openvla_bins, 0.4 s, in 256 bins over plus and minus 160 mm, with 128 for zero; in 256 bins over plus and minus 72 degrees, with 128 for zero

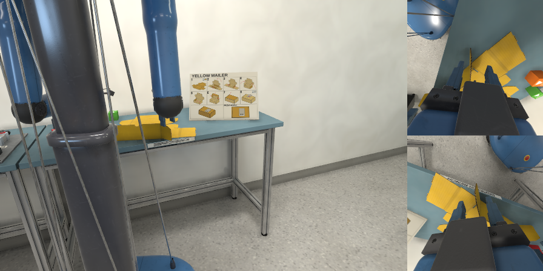R -171 -67 1218, 4 87 48, -63 39 -66, 50. L -491 -54 1216, 4 87 48, -61 -36 70, 50. Base. Camera 1302, -4 -94 -34

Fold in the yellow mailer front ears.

128 137 130 122 128 128 80 128 136 131 122 128 128 83 128 128 128
